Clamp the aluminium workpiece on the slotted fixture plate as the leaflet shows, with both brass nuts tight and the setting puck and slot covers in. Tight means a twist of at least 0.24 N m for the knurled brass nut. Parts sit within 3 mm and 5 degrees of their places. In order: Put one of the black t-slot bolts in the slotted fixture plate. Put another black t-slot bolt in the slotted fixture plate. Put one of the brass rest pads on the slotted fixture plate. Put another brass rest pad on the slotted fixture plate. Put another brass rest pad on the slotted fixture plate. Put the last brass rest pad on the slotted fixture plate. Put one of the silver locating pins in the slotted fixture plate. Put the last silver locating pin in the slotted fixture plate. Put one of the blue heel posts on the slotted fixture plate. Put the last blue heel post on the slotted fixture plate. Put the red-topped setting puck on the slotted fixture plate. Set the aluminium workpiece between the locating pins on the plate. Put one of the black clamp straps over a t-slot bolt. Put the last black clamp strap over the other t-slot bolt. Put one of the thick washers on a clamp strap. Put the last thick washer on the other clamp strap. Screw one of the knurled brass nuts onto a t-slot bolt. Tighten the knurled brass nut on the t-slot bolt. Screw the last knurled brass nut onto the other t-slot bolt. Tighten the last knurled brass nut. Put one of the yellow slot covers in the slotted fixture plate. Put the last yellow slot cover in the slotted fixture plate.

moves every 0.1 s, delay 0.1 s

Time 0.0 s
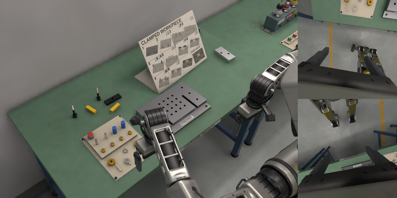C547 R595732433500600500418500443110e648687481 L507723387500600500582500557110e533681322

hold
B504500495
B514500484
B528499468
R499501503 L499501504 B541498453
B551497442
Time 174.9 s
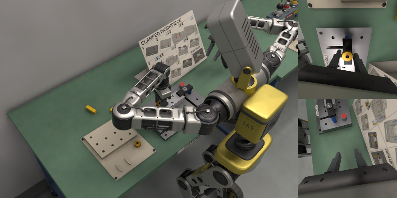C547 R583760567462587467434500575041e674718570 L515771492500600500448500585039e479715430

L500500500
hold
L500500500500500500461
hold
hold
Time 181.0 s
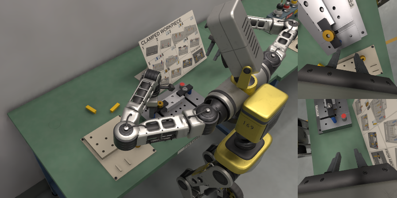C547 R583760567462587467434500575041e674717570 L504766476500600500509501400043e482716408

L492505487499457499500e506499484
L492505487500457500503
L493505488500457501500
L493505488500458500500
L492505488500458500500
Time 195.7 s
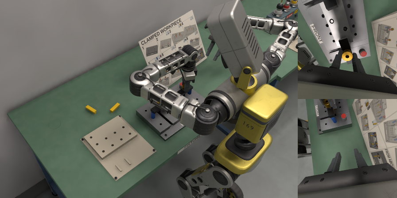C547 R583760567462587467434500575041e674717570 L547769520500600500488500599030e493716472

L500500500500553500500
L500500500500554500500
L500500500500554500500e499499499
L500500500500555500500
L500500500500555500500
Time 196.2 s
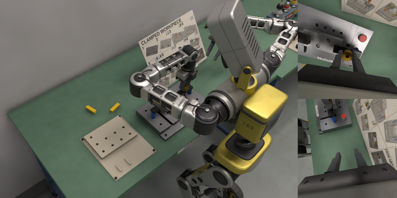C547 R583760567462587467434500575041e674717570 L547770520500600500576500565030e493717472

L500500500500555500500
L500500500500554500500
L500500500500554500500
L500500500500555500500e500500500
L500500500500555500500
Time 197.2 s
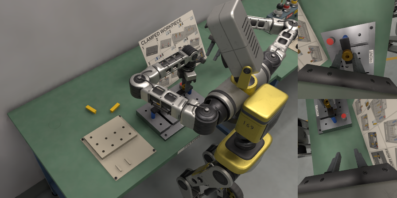C547 R583760567462587467434500575041e674717570 L547770520500600500519500402030e493719473

L500500500500555500500
L500500500500555500500
L500500500500554500500
L500500500500554500500e499500500
L500500500500555500500
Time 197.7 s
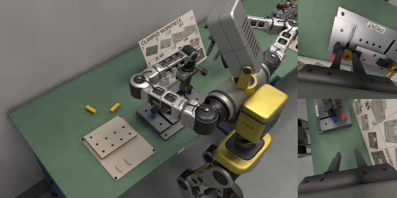C547 R583760567462587467434500575041e674717570 L547770520500600500425500434030e493720473

L500500500500555500500
L500500500500555500500
L500500500500551500500e499498500
L500500500500544500500
L500500500500531500510
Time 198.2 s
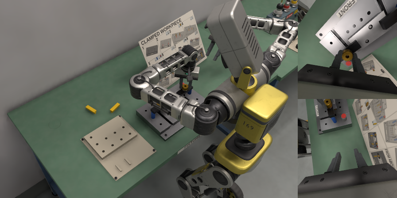C547 R583760567462587467434500575041e674717570 L547770520500600500405500530030e493720473

L500500500500514500509
hold
hold
L500500500500491500500
L500500500500476500500
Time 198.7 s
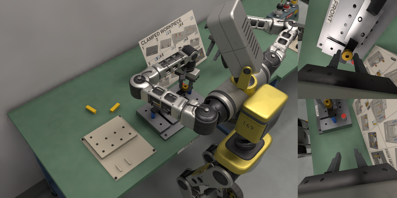C547 R583760567462587467434500575041e674717570 L547770520500600500417500555039e493720473

L500500500500462500500
L500500500500452500500
L500500500500447500500e500497500
L500500500500445500500
L500500500500445500500
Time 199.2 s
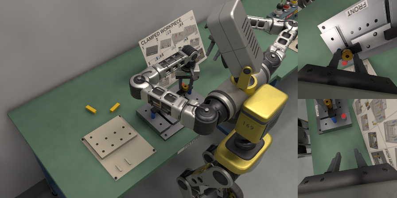C547 R583760567462587467434500575041e674717570 L547770520500600500401500485039e493720473

L500500500500446500500
L499500500500446500500e500498501
L500500500500445500500
L500500500500445500500
L500500500499446500500
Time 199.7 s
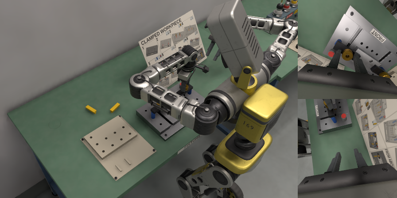C547 R583760567462587467434500575041e674717570 L547770520500600500464500407039e493719472

L500500500499446500500e500496500
L500500500500445500500
L500500500500445500500
L500501500500446500500
L500500500500446500500
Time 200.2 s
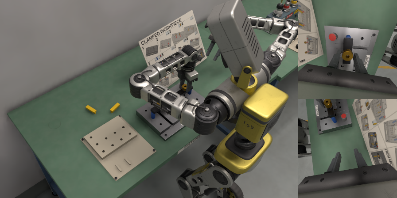C547 R583760567462587467434500575041e674717570 L547770520500600500562500422039e493719472

Re500501500 L500500499500445500500e500496500
L500500500500445500500
L500500500500446500500
L500500500500446500500
L500500500500445500500
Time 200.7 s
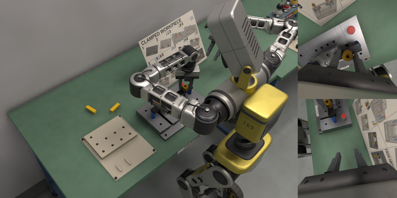C547 R583760567462587467434500575041e674717570 L547770520500600500599500514039e493718472

L500500500500445500500e500497500
L500500500500446500500
L500500500500446500500
L500500500500445499500e500496499
L500500500500449500500
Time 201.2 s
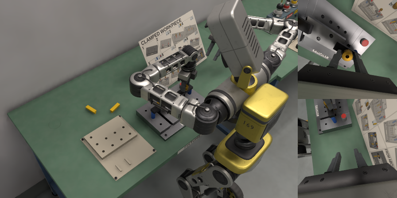C547 R583760567462587467434500575041e674717570 L546770520499600500538500593039e493717473

L500499500500456500500
L500499500500469500500
L500500500500486500500
hold
hold
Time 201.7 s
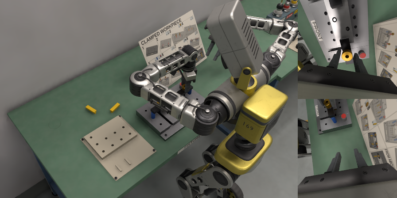C547 R583760567462587467434500575041e674718570 L546770520500600500471500596039e493716472

hold
L500500500500500500486
hold
hold
hold
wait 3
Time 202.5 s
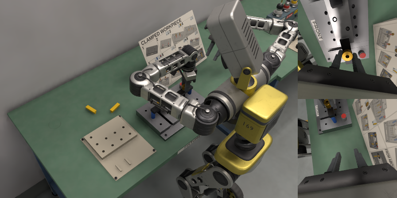C547 R583760567462587467434500575041e674718570 L547770520500600500471500596031e493716472

hold
L500500500500509500500
L500500500500524500500
L500500500500538500500
L500500500500548500500
L500500500500553500500
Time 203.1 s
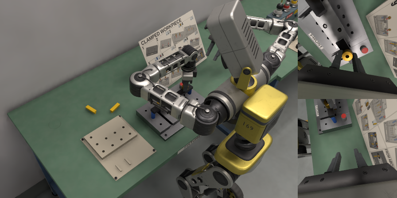C547 R583760567462587467434500575041e674718570 L547770520500600500514500599031e493717472

L500500500500555500500e500499500
L500500500500555500500
L500500500500554500500
L500500500500554500500
L500500500500555500500
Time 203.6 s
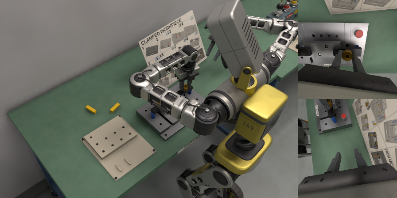C547 R583760567462587467434500575041e674718570 L547770520500600500592500539031e493718472

L500500500500555500500e500498500
L499500500500555501500
L499500500500554501500
L500500500500554500500
L500500500500555500500
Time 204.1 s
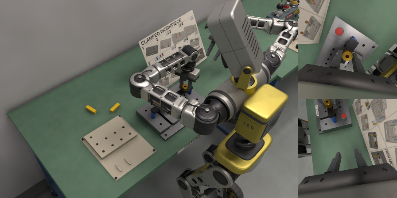C547 R583760567462587467434500575041e674717570 L547770520500600500580500440031e493718472

L500500500500555500500
L500500500500555500500e500499500
L500500500500554500500
L500500500501554500500
L500500500501555500500
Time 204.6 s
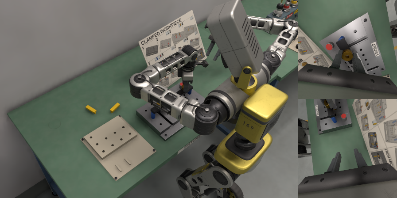C547 R583760567462587467434500575041e674717570 L547770520500600500488500401031e493719473

L500500500500555500500
L500500500500554500500e500499501
L500500500500554500500
L500500500500555500500
L500500500500555500500
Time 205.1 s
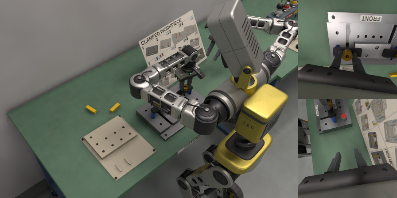C547 R583760567462587467434500575041e674717570 L547770520500600500408500460031e493720473

L500500500500555500500
L500500500500551500500e500497501
L500500500500544500500
L499500500500531500510
L499500500500514500508
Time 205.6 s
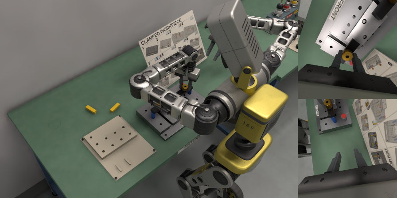C547 R583760567462587467434500575041e674717570 L547770520500600500413500549031e493720473

L500500500
hold
L500500500500491500500
L500500500500476500500
L500500500500462500500
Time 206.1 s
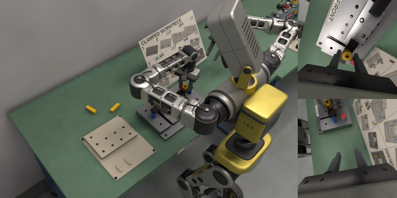C547 R583760567462587467434500575041e674717570 L547770520500600500411500546039e493720473

L500500500500452500500
L500500500500447500500
L500500500500445500500e500497501
L500500500500445500500
L500500500500446500500
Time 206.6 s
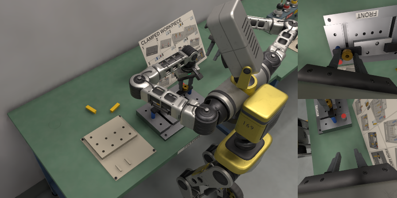C547 R583760567462587467434500575041e674717570 L547770520500600500411500454039e493720473

L500500500500446500500
L500500500500445500500e500498501
L500500500500445500500
L500500500500446500500
L500500500500446500500
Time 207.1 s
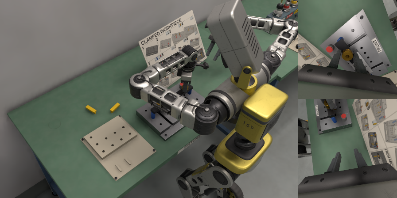C547 R583760567462587467434500575041e674717570 L547770520500600500505500400039e493719472

L500500500500445500500e501497500
L500500500500445500500
L500500500499446500500
L500500500499446500500
L500500500500445500500e500498500
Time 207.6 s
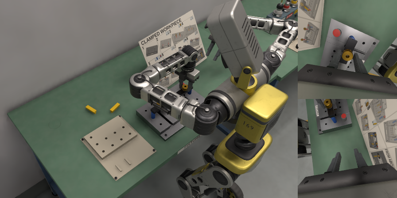C547 R583760567462587467434500575041e674717570 L547770520500600500583500445039e493719472

L500500500500445500500
L500500500500446500500
L500501500500446500500e500498500
L500500500500445500500
L500500500500445500500
